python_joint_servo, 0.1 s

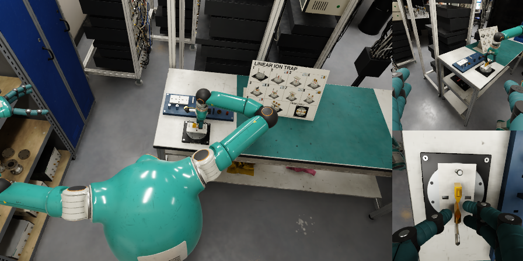R joints 71 95 -63 124 -87 79 -113, 370 -347 95, 5 -2 -100, 94 -33 5, 14, tips 0 -16 146, 12 15 147, -12 15 147. L joints 50 70 23 93 -57 93 -113, 419 318 450, 35 -87 -34, -92 -38 2, 126, tips 0 75 145, 12 -74 147, -12 -74 147. Torso joints 477. Base. Camera -393 -2 1272, 51 -22 -83, -32 -95 5
right.servo_j([1.240, 1.650, -1.102, 2.168, -1.513, 1.378, -1.971])
right.gripper.move(0.014)
right.move_thumb(0.000, -0.016, 0.146)
right.move_index(0.012, 0.015, 0.147)
right.move_middle(-0.012, 0.015, 0.147)
left.servo_j([0.866, 1.229, 0.410, 1.630, -0.989, 1.619, -1.971])
left.gripper.move(0.126)
left.move_thumb(0.000, 0.075, 0.145)
left.move_index(0.012, -0.074, 0.147)
left.move_middle(-0.012, -0.074, 0.147)
torso.move(0.477)
base.move(0.000, 0.000, 0.000)

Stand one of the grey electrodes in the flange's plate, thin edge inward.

right.servo_j([1.253, 1.656, -1.092, 2.167, -1.495, 1.394, -1.971])
right.gripper.move(0.015)
